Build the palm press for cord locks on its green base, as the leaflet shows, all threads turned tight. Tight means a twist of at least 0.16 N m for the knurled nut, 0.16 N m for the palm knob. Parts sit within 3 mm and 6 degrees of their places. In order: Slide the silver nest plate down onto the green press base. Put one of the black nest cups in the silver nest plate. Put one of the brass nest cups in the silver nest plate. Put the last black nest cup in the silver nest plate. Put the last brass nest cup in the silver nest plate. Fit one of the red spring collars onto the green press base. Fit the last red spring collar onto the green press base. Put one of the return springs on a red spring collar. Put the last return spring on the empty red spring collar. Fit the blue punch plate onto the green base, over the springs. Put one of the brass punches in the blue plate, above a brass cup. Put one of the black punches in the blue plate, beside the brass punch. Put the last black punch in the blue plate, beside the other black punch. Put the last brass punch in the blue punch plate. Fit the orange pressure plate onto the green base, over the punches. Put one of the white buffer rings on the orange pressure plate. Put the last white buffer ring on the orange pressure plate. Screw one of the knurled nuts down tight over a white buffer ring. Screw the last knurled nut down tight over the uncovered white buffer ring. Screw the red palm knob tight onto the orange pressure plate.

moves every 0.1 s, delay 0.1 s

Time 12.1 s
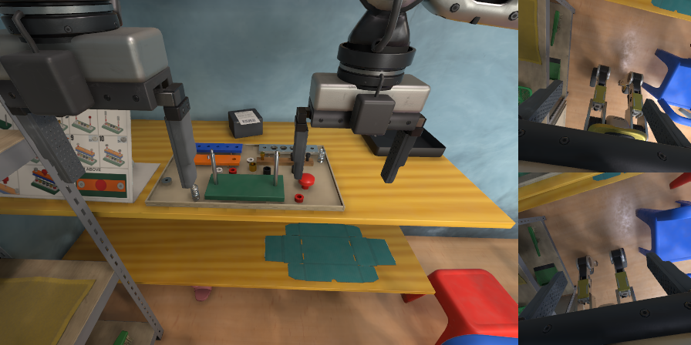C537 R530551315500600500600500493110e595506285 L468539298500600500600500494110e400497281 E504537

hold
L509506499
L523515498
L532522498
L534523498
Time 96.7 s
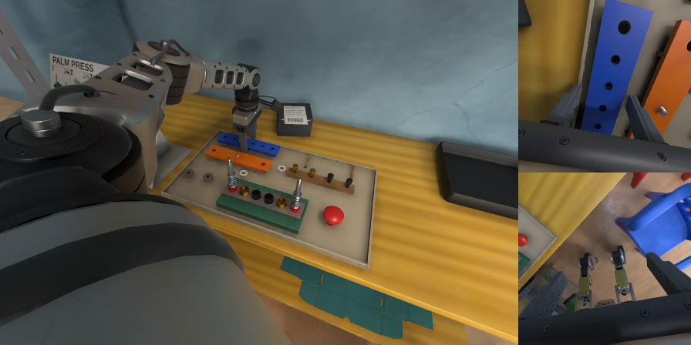C545 R586547265500600500560500420110e605503196 L492622408500600500462499408062e460541349 E553545

L501500499500500500476
hold
L500500500
hold
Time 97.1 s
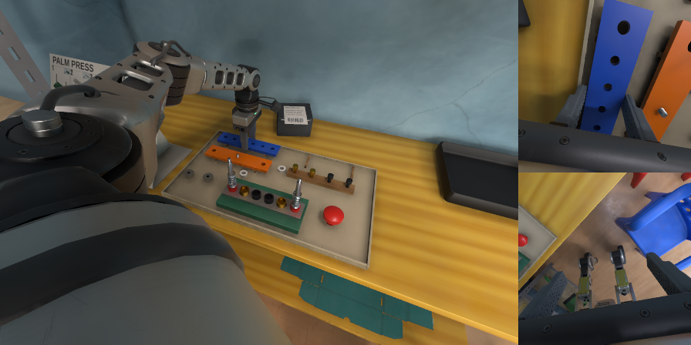C545 R586547265500600500560500420110e605503196 L492622408500600500462499408047e460541349 E553545

hold
hold
L501489498
L503477494
L507466485
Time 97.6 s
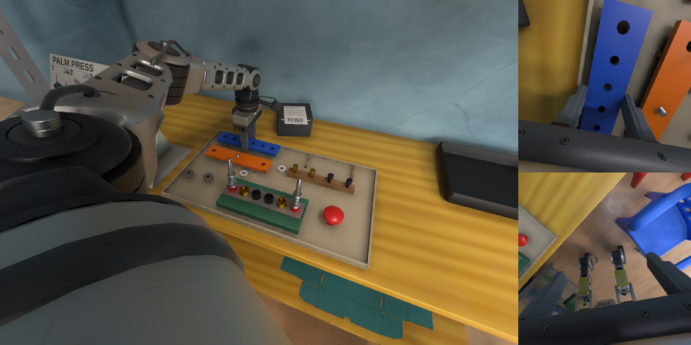C545 R586547265500600500560500420110e605503196 L493620407499600499462499407048e459540349 E553545

L511462474
L512463467
L511467463
L510470460
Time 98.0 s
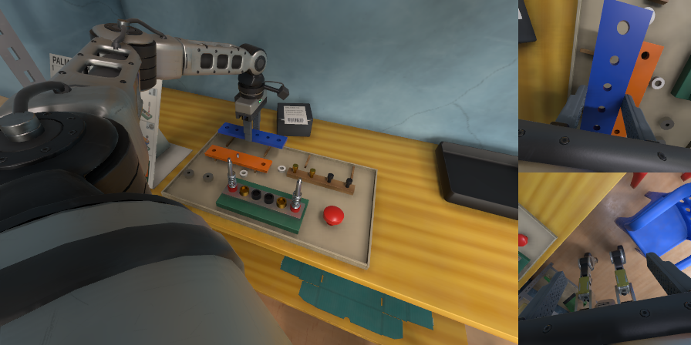C545 R586547265500600500560500420110e605503196 L497605397500600500462500407048e448533347 E553545

L510472458
L509475456
L507477454
L506479453
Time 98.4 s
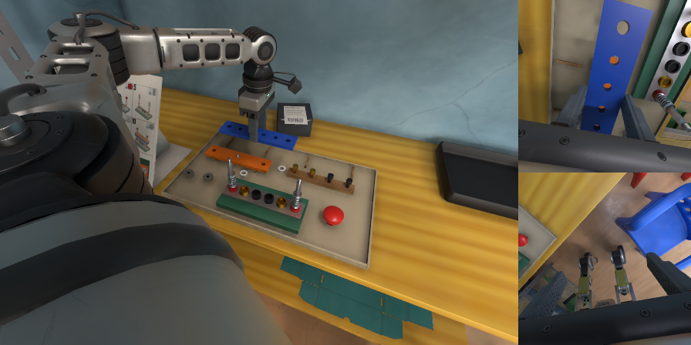C545 R586547265500600500560500420110e605503196 L501593379500600500462500407048e438531343 E553545

L505482453
L504487451
L503493452
L503501461499500499500
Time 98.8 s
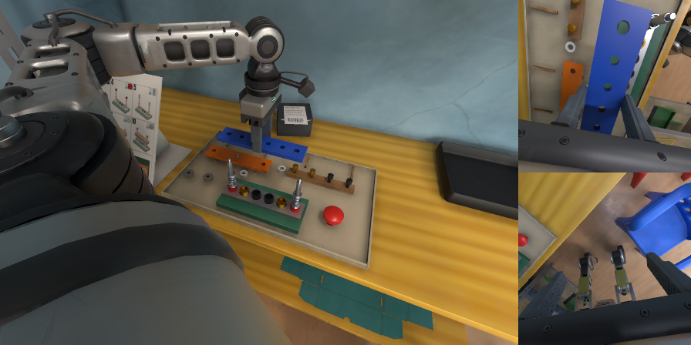C545 R586547265500600500560500420110e605503196 L503586358499600501462500407048e433531341 E553545

L502509473
L501508486
hold
hold
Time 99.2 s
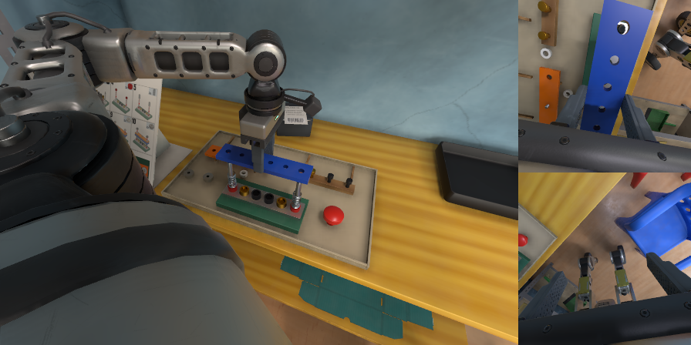C545 R586547265500600500560500420110e605503196 L504588346500600500462500407048e431531340 E553545

hold
L500503500
L500507500
L500509500500501501500
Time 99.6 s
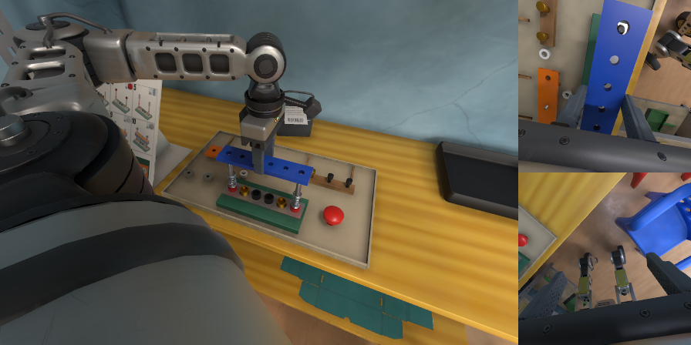C545 R586547265500600500560500420110e605503196 L504589346500600500462500407048e432531340 E553545

L500510500
L500510500500500500500
L500508500
L500504499
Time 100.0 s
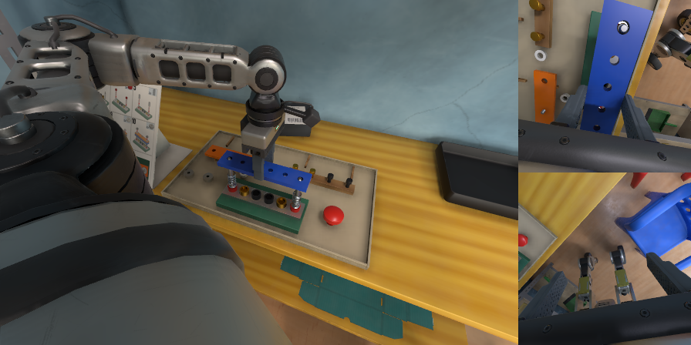C545 R586547265500600500560500420110e605503196 L504593346499600500461499408048e432531340 E553545

hold
L500500500
hold
L500501500
L500511500
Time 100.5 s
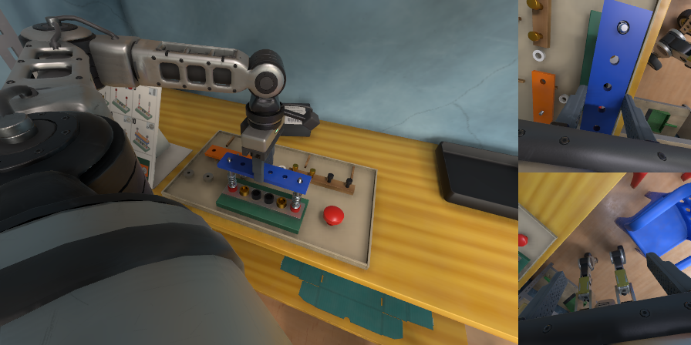C545 R586547265500600500560500420110e605503196 L504594346500600500462500408048e432532340 E553545

L500521500
L500519500
L500511500
L500504500
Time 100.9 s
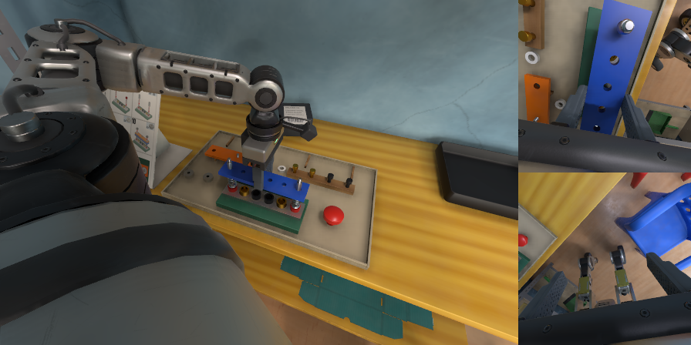C545 R586547265500600500560500420110e605503196 L504601346500600500462499408048e433532341 E553545

L500503500500500500510
hold
hold
hold
